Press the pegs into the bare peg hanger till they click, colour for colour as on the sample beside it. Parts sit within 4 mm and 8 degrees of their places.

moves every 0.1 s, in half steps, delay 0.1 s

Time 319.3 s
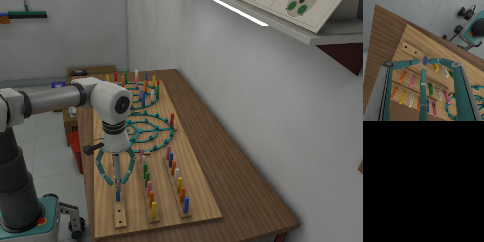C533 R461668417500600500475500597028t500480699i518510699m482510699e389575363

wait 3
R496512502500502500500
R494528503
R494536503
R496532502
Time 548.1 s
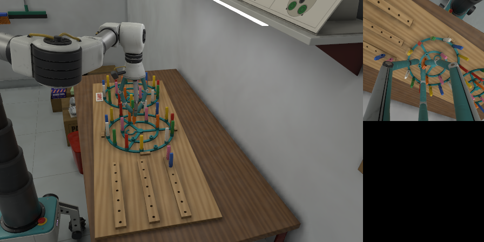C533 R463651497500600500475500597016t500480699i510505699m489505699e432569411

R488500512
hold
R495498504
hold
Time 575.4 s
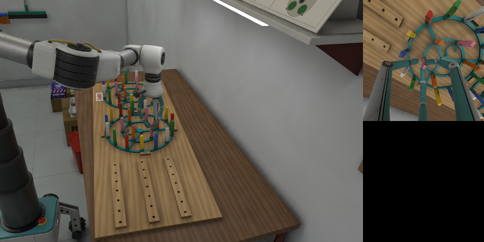C533 R480673504500600497469503595019t500478700i512506699m488505699e437579428

R497484501t500501500i502501500m498502500
R496472502t500503500i504503501m495504501
R497462505i504503501m496504501
R496462507i503503500
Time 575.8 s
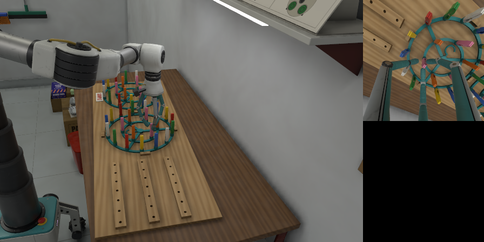C533 R480670504500600497469503595024t500479699i516508699m484507699e437578427

R497470505m499502500
hold
R496492502
hold
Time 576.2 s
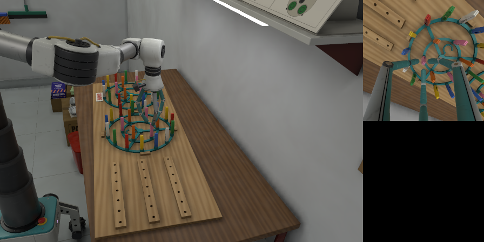C533 R479666505500600497469503595027t500479699i518510699m483510699e437576427

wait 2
Rt500503501i496498501m504498501
Rt500504501i495497500m505497500
Rt500505501i495497500m506497500
Rt500506500i494496499m507496499
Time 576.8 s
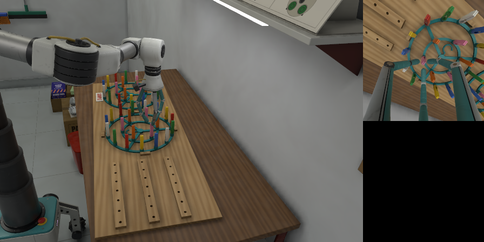C533 R479666505500600497469503595021t500482700i515508700m486508700e437576427

Rt500507499i494497499m506496499
Rt500508499i494497499m507496499
Rt500508499i494497499m505497499
Rt500506499i495497499m504498499
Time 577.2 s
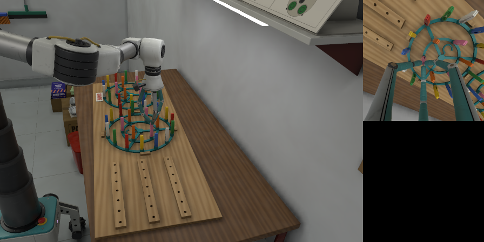C533 R479666505500600497469503595004t500490700i508504699m493504699e437576427

Rt500503499
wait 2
R497504501
R497510501
R497520501
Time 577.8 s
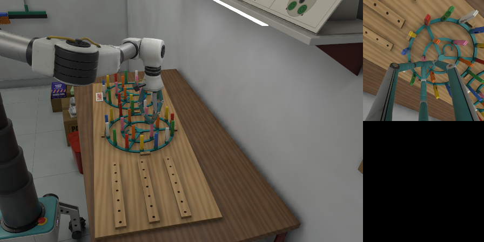C533 R479667505500600497469503595000t500494699i506503699m495503699e437576427

R499528502
R497532501
R498540499i498500500m502500500
R498540496
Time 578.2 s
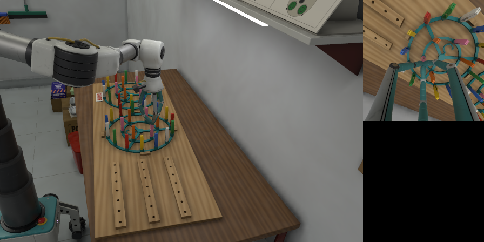C533 R480668506501600498469502595000t500493700i506501697m495501697e437577428

Rt500505499
Rt500508497
Rt500509497
hold
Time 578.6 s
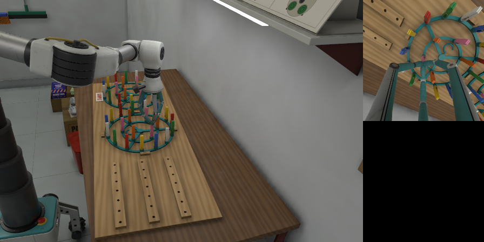C533 R480668506501600498469502595000t500494699i506502696m495502697e437578428

hold
R495508497t500501500i499500501m501500501
R492478498t500499500i500499500m500499500
R479450500i501500500m499500500e499470481
R461424503t500499500i502501500m498501500e499456474
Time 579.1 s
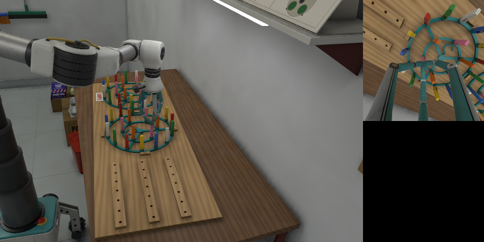C533 R479668505500600497469503595001t500493699i507502697m495502697e437577428

R435404508t500491500i508506501m492505501
R416404509t500485500i514509502m487508502
R410408512t500482500i517511502m483511502
R405412512t500483500i517511501m483511501
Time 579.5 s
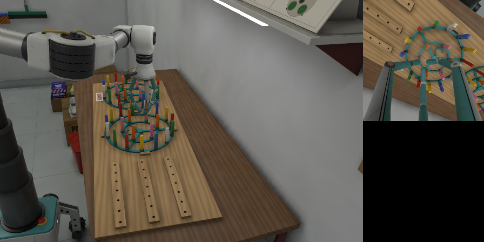C533 R470654506501600497469503595025t500480699i517509698m485508698e437571424

R403418511t500484500i516510501m484510501
R403422511i509506500m491505500
R403428511i503502500
R405430512e498460496
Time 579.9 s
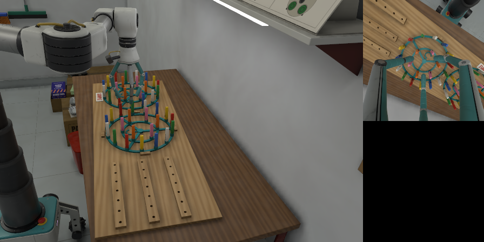C533 R455641508501600497469503595064t500462699i534520699m467519699e436565421

R405432512e498456496
R408434511
R421446509
R440460507
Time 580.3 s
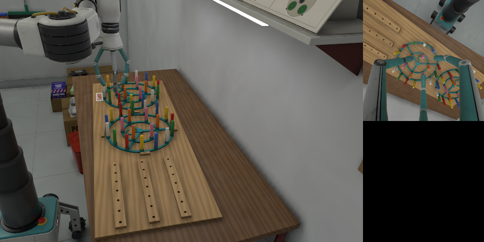C533 R441630510501600497469503595064t500462699i534519699m467519699e436558420

R463476504
hold
hold
hold
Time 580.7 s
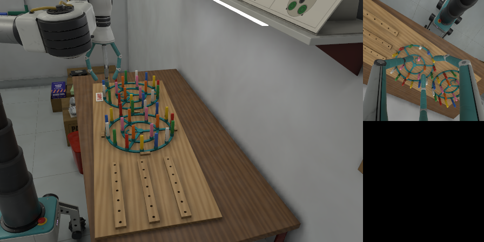C533 R435627510500600497469503595064t500462699i534519699m467519699e436555421

hold
hold
hold
hold
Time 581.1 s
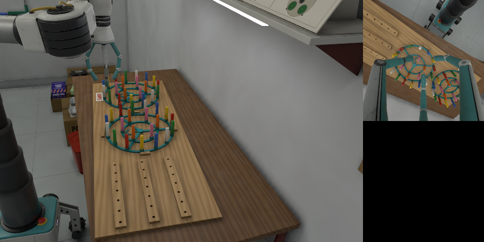C533 R435627510500600497469503595064t500462699i534519699m467519699e436555421

hold
hold
hold
hold
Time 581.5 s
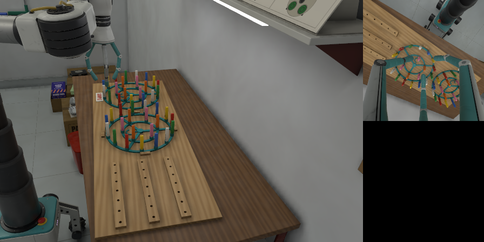C533 R435627510500600497469503595064t500462699i534519699m467519699e436555421

done
